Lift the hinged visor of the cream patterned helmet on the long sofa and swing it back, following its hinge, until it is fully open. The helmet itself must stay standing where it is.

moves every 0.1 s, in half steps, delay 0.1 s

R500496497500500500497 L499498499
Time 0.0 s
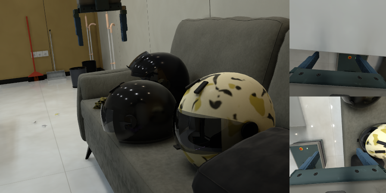C514 R469517490500600500594500533110e521450417 L285528450500600500594500533110e313506370

R501504496501504499500
R503516494506510497491
R506534491511522494500
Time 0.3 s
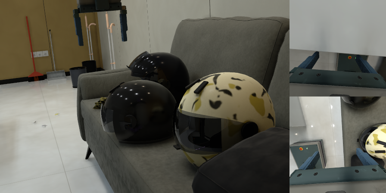C514 R470518490500600500595500532110e521451416 L285528450500600500594500533110e313506371

R510552487517532491490
R513566487521538490500 L500498497
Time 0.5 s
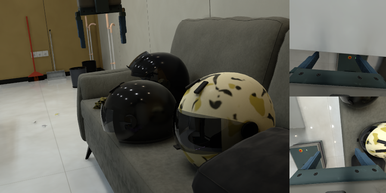C514 R470521490502600503596498527095e520453414 L285528450500600500594500533110e313506371

R517572486523542488494
R518574487524544490500
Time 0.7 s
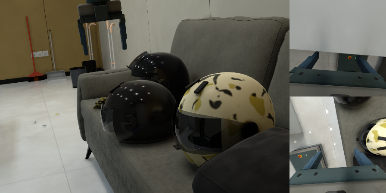C514 R471526489505600508599494516088e519458410 L285528450500600500594500533110e313506371

R520574486523544488493
R521574487524544487500
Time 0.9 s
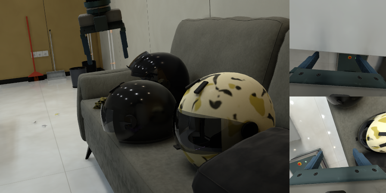C514 R473532488509599513599490504082e516463405 L285528450500600500594500533110e313506371

R521574487524544487494
R524574487524546487500
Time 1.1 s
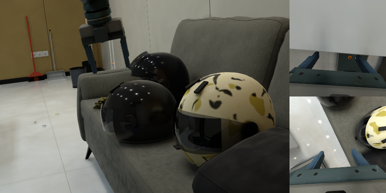C514 R474538487514597518599487491075e512469401 L285528450500600500594500533110e313506371

R524574487525546488494
R525572488524544487500
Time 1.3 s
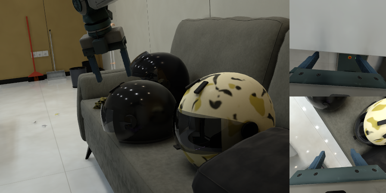C514 R476544486520595522596485478069e508474396 L285528450500600500594500533110e313506371

R528572488524544487494
R531572491523544488500
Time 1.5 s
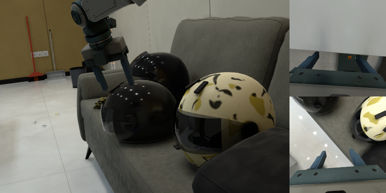C514 R478550486526593525592484465063e503479392 L285528450500600500594500533110e313506371

R531572491524544490493
R534570494524544490500
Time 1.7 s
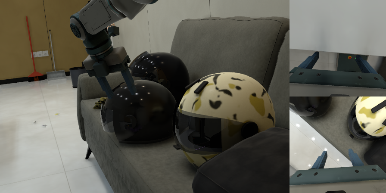C514 R481556485532591527587483453057e498484390 L285528450500600500594500533110e313506371

R535570493524544487494
R537568494524544487500
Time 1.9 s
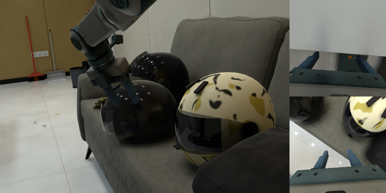C514 R484562485538588529580484442050e493487388 L285528450500600500594500533110e313506371

R538568495524544487500
R541566498523544488500
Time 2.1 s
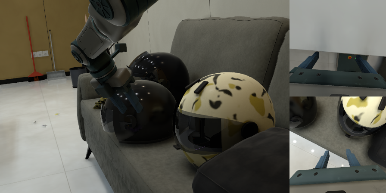C514 R487568484545585529572486432050e488491388 L285528450500600500594500533110e313506371

R544566498523544488500
R547564501523544488500
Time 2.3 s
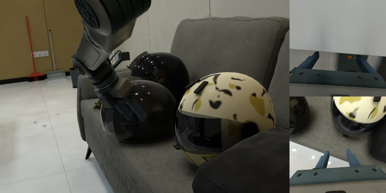C514 R490573484551581528563488423050e484493389 L285528450500600500594500533110e313506371

R550562504524544487500
R547554504523542488500
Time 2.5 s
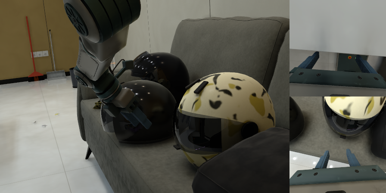C514 R494578485557578527553491415050e480496391 L285528450500600500594500533110e313506371

R542546505521536490500
R535536504515530493500
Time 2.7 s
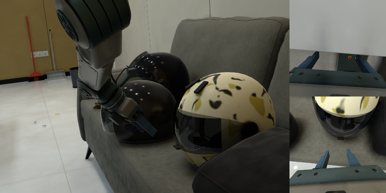C514 R498583485562575525542495410050e477498395 L285528450500600500594500533110e313506371

R528526503511522494500
R520514503507516496500
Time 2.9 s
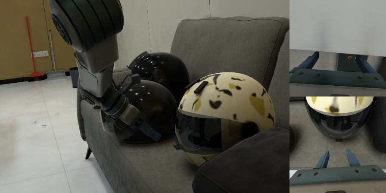C514 R501586486565572523535498406050e475498397 L285528450500600500594500533110e313506371

R510506501506508497500
hold
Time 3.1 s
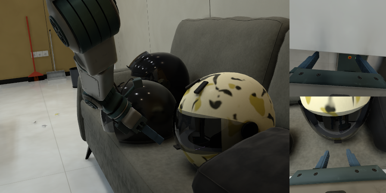C514 R502588486567571521531499405050e474499399 L285528450500600500594500533110e313506371

hold
hold
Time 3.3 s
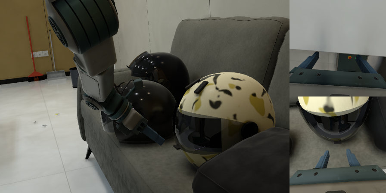C514 R503588486568571521530500405050e473499399 L285528450500600500594500533110e313506371

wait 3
R500494497
hold
hold
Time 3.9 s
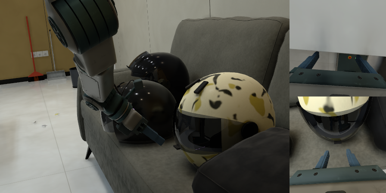C514 R502588486568571521530500405050e474499399 L285528450500600500594500533110e313506371

hold
R501498499
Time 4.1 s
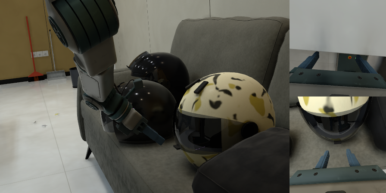C514 R503587486568571521530500405050e474499399 L285528450500600500594500533110e313506371

R511508503
R526520505
R543534511500502500500
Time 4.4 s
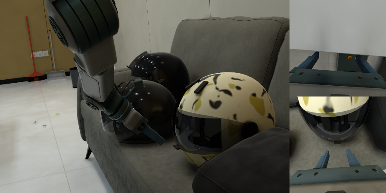C514 R503588486568571521530500405050e474499400 L285528450500600500594500533110e313506371

R552544515
R552544515
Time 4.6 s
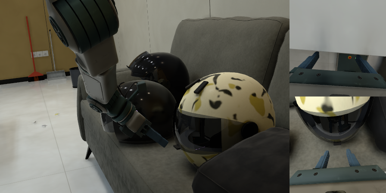C514 R507591487568570521530500404050e473499404 L285528450500600500594500533110e313506371

R543538514
R530528507
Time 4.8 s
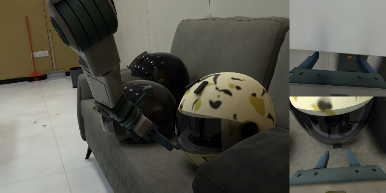C514 R511595488568571521529500404050e472499408 L285528450500600500594500533110e313506371

R518516504
hold
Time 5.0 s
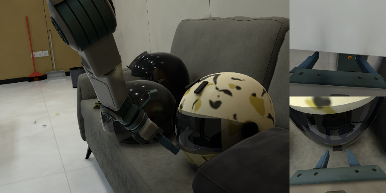C514 R513598489568571521529500404050e471499410 L285528450500600500594500533110e313506371

hold
hold
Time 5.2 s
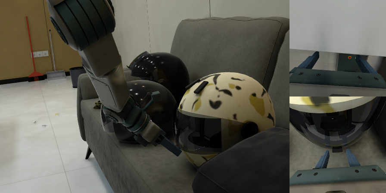C514 R514598489568571521529500404050e471498411 L285528450500600500594500533110e313506371

R500498500500500500460
R499498499500500500460
R499498499500500500460
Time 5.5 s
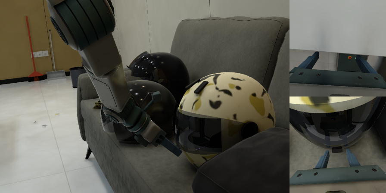C514 R514598489568571521529500404050e471498411 L285528450500600500594500533110e313506371

hold
R500496497500500500460
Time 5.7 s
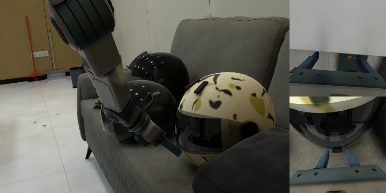C514 R514599489568571521529500404034e471498411 L285528450500600500594500533110e313506371

R500496497500500500490
R500496497499500501490
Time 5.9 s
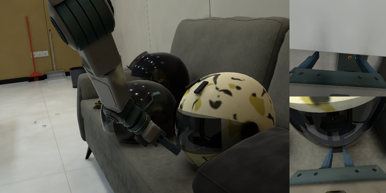C514 R514599489568571521529500404030e471498411 L285528450500600500594500533110e313506371

R499490499499500504490
R494480497496500510500
R491466494493500518500
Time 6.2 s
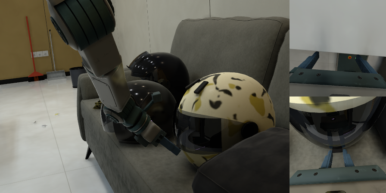C514 R514598489567572520529500404030e472498410 L285528450500600500594500533110e313506371

R489454494492500526500
R489440494490500535500
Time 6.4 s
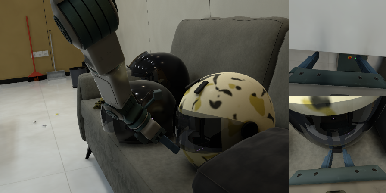C514 R513596489563575519529500404030e476497408 L285528450500600500594500533110e313506371

R490428496488502541500
R491420497488500544500
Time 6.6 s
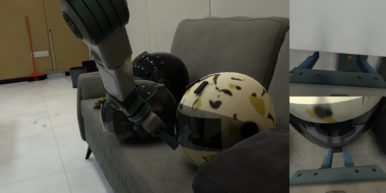C514 R512592488555582516529499404030e483494405 L285528450500600500594500533110e313506371

R496416499486500545500
R500414500488500547500
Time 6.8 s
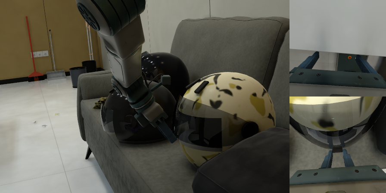C514 R511586488545589513529499404030e491489404 L285528450500600500594500533110e313506371

R504414501486500548500
R511414503486500548500
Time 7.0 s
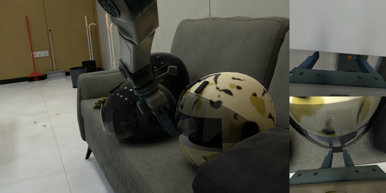C514 R511580488532594509529499404030e499482404 L285528450500600500594500533110e313506371

R516416504486500545500
R520422505488500544500
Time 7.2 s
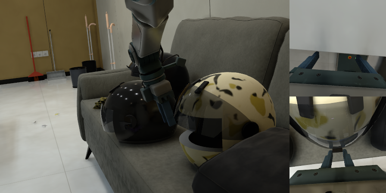C514 R512574488519598505529499404030e506475406 L285528450500600500594500533110e313506371

R523428508489500540500
R523438508490500535500
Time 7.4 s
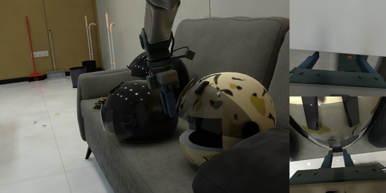C514 R513568489507600502529500404030e511469408 L285528450500600500594500533110e313506371

R521448507492500528500
R518460507495500520500
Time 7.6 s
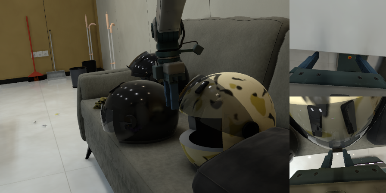C514 R514564489497600499529500404030e514465410 L285528450500600500594500533110e313506371

R514470506496500513500
R510480504497500509500
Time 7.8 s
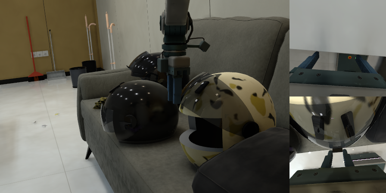C514 R516561490491600497529500404030e515463412 L285528450500600500594500533110e313506371

R509486503499500504515
hold
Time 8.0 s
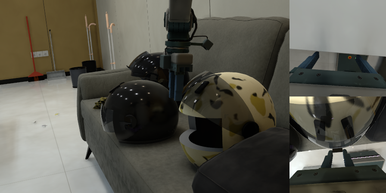C514 R516560490488599496529500404030e515462412 L285528450500600500594500533110e313506371

hold
hold
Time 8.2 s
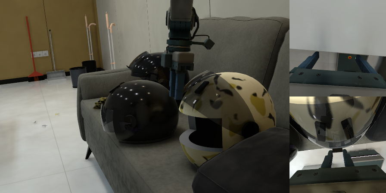C514 R516559490487599496529500404030e515462413 L285528450500600500594500533110e313506371

hold
hold
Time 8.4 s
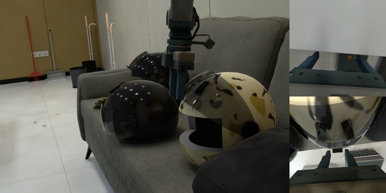C514 R517559490488599496529500404045e515462413 L285528450500600500594500533110e313506371

hold
hold
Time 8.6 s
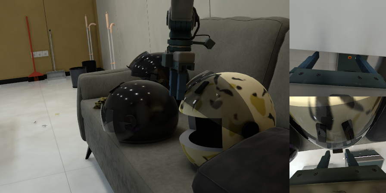C514 R517559490488599496529500404045e515462413 L286528450500600500594500533110e313506371

hold
R499496499500500500460
R499496499500500500460
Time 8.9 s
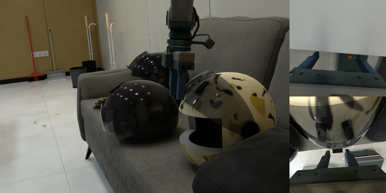C514 R517559490488599496529500404045e515462413 L285528450500600500594500533110e313506371

R499496499500500500460
R500496497500500500460
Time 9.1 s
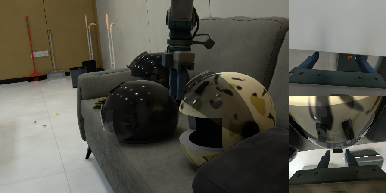C514 R517559490488599496529500404031e515462413 L285528450500600500594500533110e313506371

R500496497500500500490
R500496497500500500490
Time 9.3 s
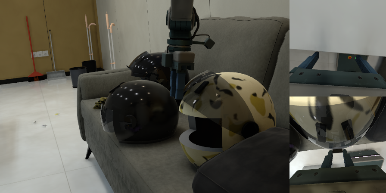C514 R517559490488599496529500404030e515462413 L285528450500600500594500533110e313506370

R500496497500500500490
R501492499500500503500
R503488500500500506500
R506484500499500507500
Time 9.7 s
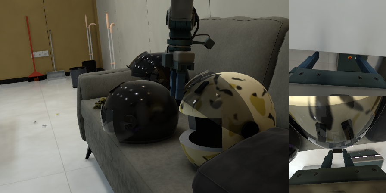C514 R517559490487599496529500404030e515462413 L285528450500600500594500533110e313506370

R507482501497500509500
hold
